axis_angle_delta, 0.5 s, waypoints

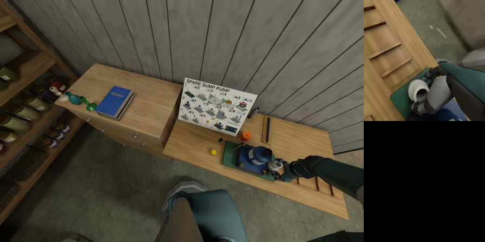R 475 269 931, 14 58 -80, -19 -78 -60, 58, tips 14 10 124, 24 82 125, 7 84 125. Base. Head 83 62. Camera -53 237 1635, 6 47 -88, 99 -12 0

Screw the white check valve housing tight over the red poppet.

position: 0.0 0.1 0.0; rotation: 0.02 -0.01 -1.00 7.7; gripper: 4.3; thumb: 0.4 2.6 -0.4; index: -0.1 -1.0 -0.1; middle: -0.1 -1.6 -0.3
base: 0.0 0.0 0.0
